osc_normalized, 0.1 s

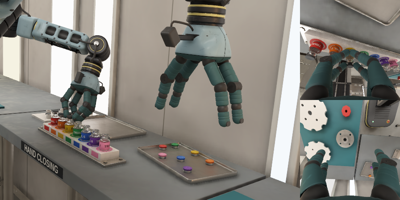R 315 -495 214, 0 0 -100, 0 100 0, 112, tips 19 -66 131, 19 66 131, -19 66 131, -19 -66 131. L 445 46 70, -43 -11 -90, 26 -97 0, 0, tips 19 6 130, 19 -7 131, -19 -15 131, -19 16 131. Base. Camera -165 -859 332, 70 69 -18, 71 -70 7

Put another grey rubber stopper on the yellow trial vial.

[0.000, 0.000, 0.000, 0.000, 0.000, 0.000, -1.00, 0.000, 0.000, 0.000, 0.000, 0.000, 0.000, 0.000, 0.000, 0.000, 0.000, 0.000, 0.000, 0.000, -0.001, -0.005, 0.000, 0.000, 0.000, 0.81, 0.000, 0.033, 0.003, 0.000, -0.031, 0.007, 0.000, -0.013, 0.006, 0.000, 0.013, 0.006, 0.000, 0.000, 0.000]
